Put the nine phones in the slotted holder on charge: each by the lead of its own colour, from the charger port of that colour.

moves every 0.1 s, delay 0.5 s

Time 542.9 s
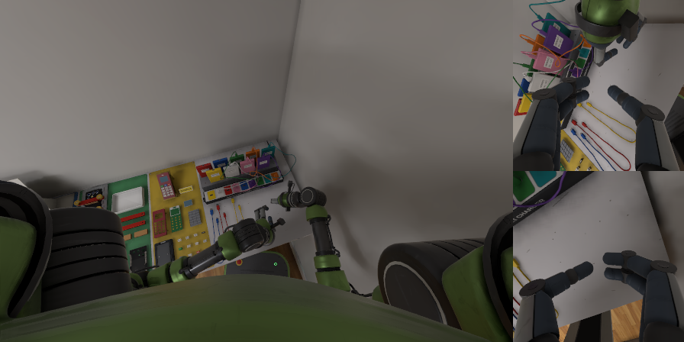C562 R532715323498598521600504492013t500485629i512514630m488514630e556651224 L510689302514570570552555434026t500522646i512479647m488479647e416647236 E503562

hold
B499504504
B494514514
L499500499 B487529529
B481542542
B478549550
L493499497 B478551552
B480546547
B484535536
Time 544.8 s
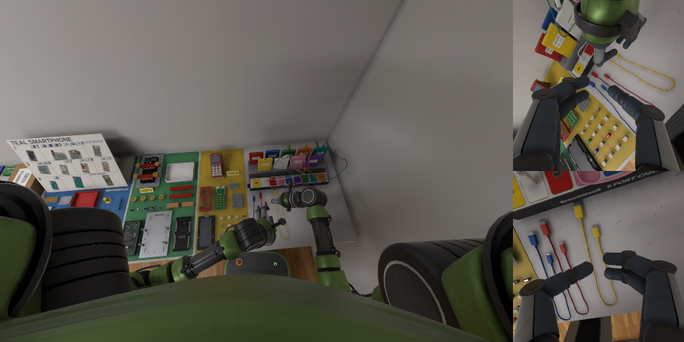C562 R532715323497598521600504492013t500485629i512514630m488514630e554651224 L510689302514570570551555434026t500522646i512479647m488479647e415647235 E503562

hold
hold
hold
hold
R497506502 L502503500
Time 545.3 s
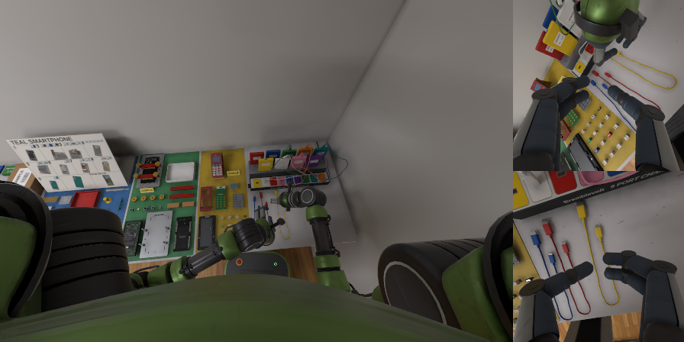C562 R533715323498598521600504492013t500485629i512514630m488514630e557651225 L511689302515570570552555434026t500522646i512479647m488479647e417647236 E503562

R494514506 L507507502
R490526513500501500500 L513513506
R486534520 L518518508
R486535526 L518517509
R487531529 L515515507
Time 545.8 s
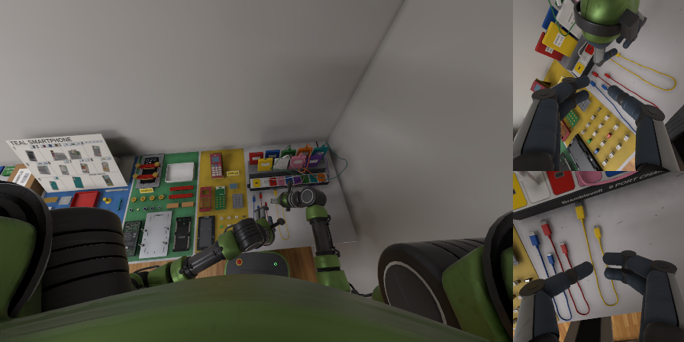C562 R532715323498598521600504492013t500485629i512514630m488514630e556651225 L510689302514570570552555434026t500522646i512479647m488479647e417647236 E503562

R491522526
R494514519
R497506511
R498502505 L501500499
hold
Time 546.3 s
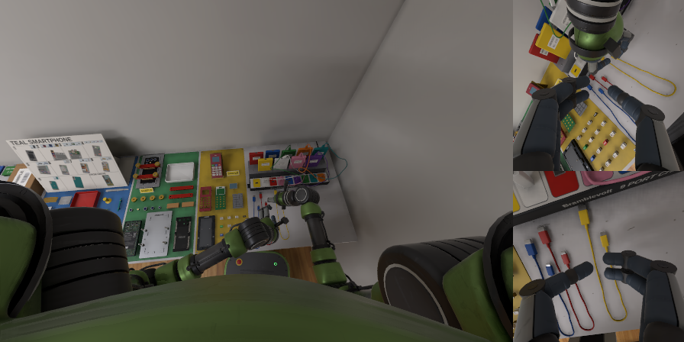C562 R528726329498598521600504492013t500485629i512514630m488514630e556652234 L515694304514570570552555435026t500522646i512479647m488479647e422649239 E503562

hold
L500500499
hold
R500500500501501500500
R499500504502502500500
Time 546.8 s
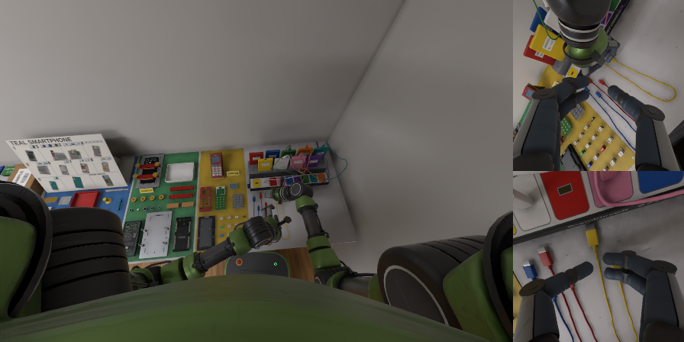C562 R526731336498598521600504491013t500485629i512514630m488514630e555653240 L517696305514570570552555434026t500522646i512479647m488479647e423650239 E503562

R499501510503503499500
R498502518504503499500
R498504523504502499500
R499506523
R499508519502501500500
R500508512
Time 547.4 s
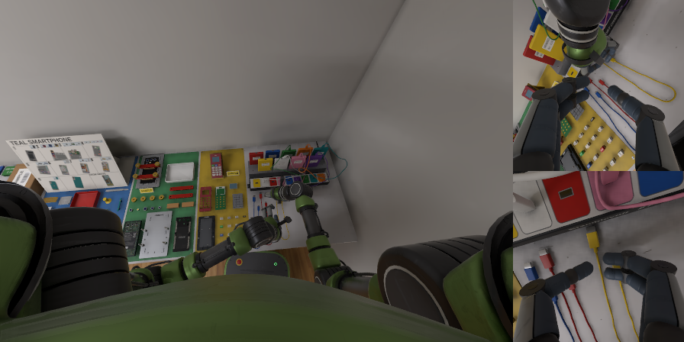C562 R526731337498597523599504490013t500485629i512514630m488514630e555653241 L517696305514570570552555434026t500522646i512479647m488479647e423650239 E503562

R500507506
hold
R500502500
hold
Rt500504500i500496500m500496500
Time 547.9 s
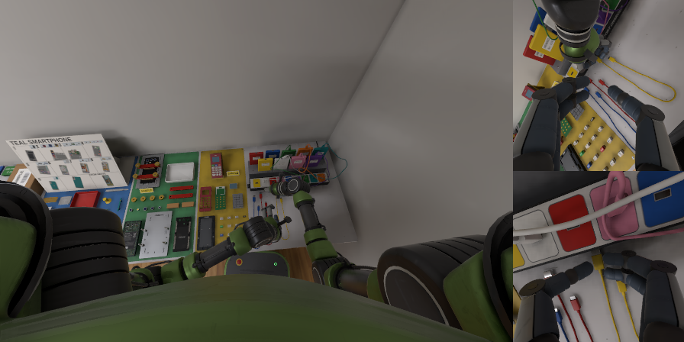C562 R526733345500597526599504488013t500485629i512514630m488514630e554653247 L517696305514570570552555434026t500522646i512479647m488479647e423650239 E503562

Rt500500501i500495500
Rm500500501
Rt500499500i500495500m500501500
Ri500495501
Ri500495500
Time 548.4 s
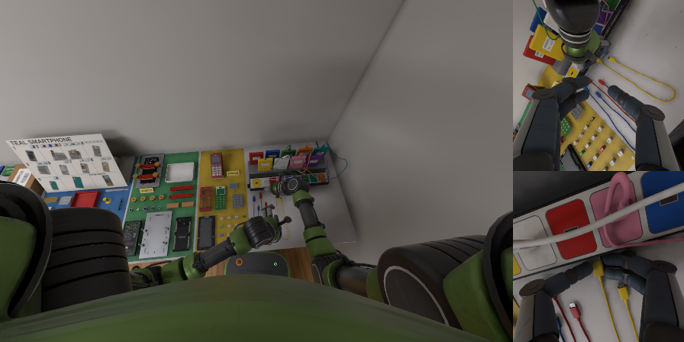C562 R526734346500597526599504488012t500485629i512514630m488514630e554653248 L517696305514570570552555434026t500522646i512479647m488479647e423650239 E503562

Rt500502499i500500499m500498499
Rt500504498i500500498m500497499
hold
Rt500502499
hold
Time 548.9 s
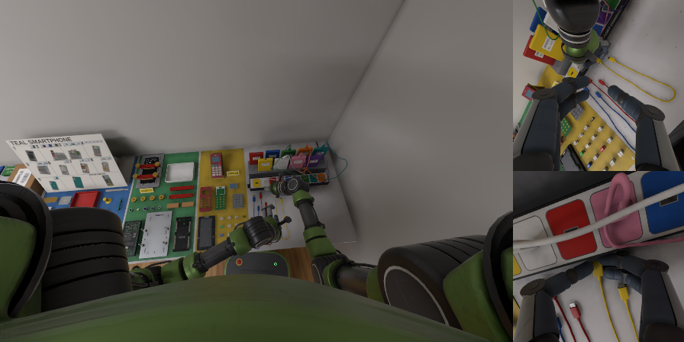C562 R526734346500597526599504488008t500485630i512507631m488514631e554653248 L517696305514570570552555434026t500522646i512479647m488479647e423650239 E503562

hold
R500498499 L501499499
R500495499 L502498498498501500500
R500490498 L503497498497502501500
R500484496 L504497498497502501500
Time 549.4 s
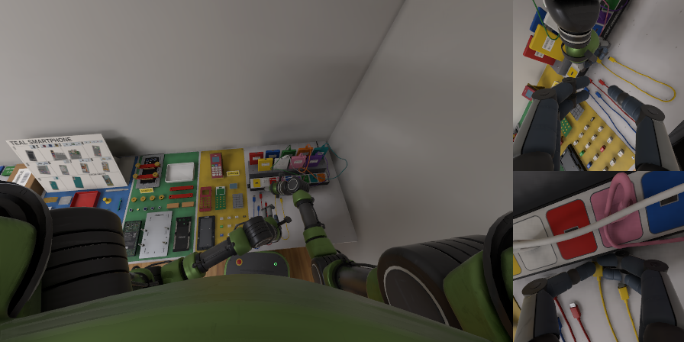C562 R526734346500597526599504488005t500488628i512507629m488512630e554653248 L517696305514570570552555434026t500522646i512479647m488479647e423650239 E503562

R500478492499500500500 L503498499498501501500
R500474488497500501500i500500501
R499473484492500502500
R498474481487501504500
R497478479482501505500
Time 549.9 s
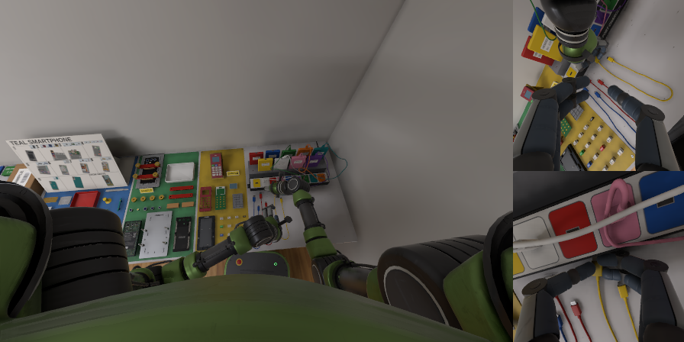C562 R526732346500597526599504488004t500488628i512507629m488512630e554653247 L518696305515572568550554432026t500522646i512479647m488479647e424650239 E503562

R496481477479501507500t500501500
R496482477477501507500
R496483476476501507500
R496483477476501507500i500499500m500499500
R495484476475501507500t500502501i500497500m500497500
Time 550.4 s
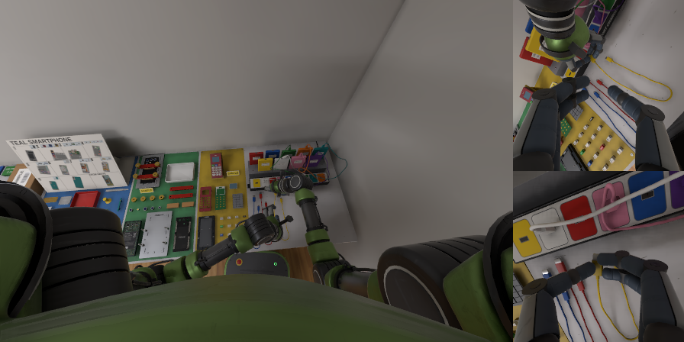C562 R525723340496599515599506487004t500488628i512507630m488511630e555653245 L519695305515572567550553432026t500522646i512479647m488479647e425650240 E503562

R495484476475502507500t500503502m500496501
R495484476475502508500t500503501m500496500
R496484476476501508500t500504500m500496500
R496484476476501508500t500501499i500499500m500499500
R497487481481501506500t500503498i500498499m500498499
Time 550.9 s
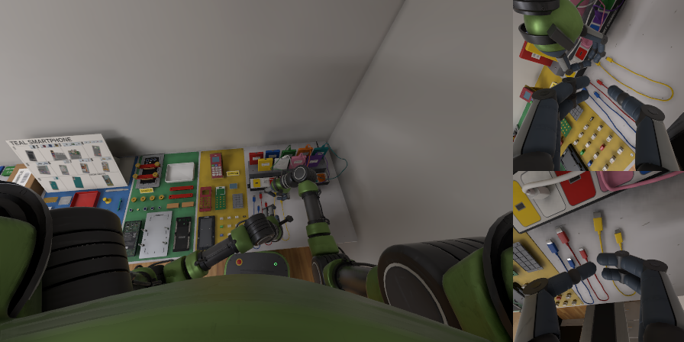C562 R523716330487598485598511483002t500489628i512506630m488510630e554653250 L519695305515572567550553432026t500522646i512479647m488479647e425650240 E503562

Rt500503498i500497499
hold
hold
Rt500500501i500499500
Rt500500501
